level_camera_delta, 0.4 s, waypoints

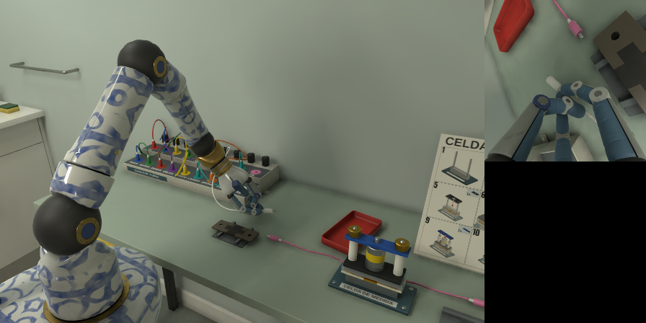R 20 590 963, 60 78 -15, -75 62 21, 8, tips 0 21 118, 7 -3 142, -7 -3 142. Base. Camera 626, -2 41 91, 100 5 0

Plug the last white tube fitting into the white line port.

R498458510514522539501t500500499i486499492m514499492 B500500500
